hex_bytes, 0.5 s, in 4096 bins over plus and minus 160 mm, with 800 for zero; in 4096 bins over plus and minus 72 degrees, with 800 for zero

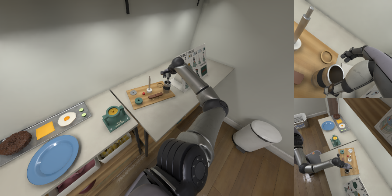R 144 446 602, 0 100 0, -14 0 99, 70, tips 12 -2 105, 20 80 105, 5 81 105, -8 34 55. Base. Head -49 47. Camera 587, 0 73 68, 100 0 0

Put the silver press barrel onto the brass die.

77B85080080B7FC82821F800800800800800800800800800800800800800800800800800
